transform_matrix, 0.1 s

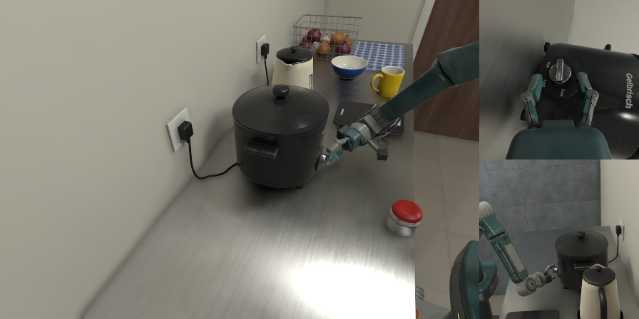R 486 -152 55, 52 83 -22, 1 26 97, 45. Camera 439 478 572, 35 -67 -66, -91 -41 -6
matrix: -0.855 0.006 0.518 0.486 0.502 0.258 0.825 -0.152 -0.129 0.966 -0.224 0.055; gripper: 0.045

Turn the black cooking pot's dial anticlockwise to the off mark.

matrix: -0.855 0.005 0.519 0.494 0.503 0.260 0.824 -0.140 -0.131 0.966 -0.225 0.052
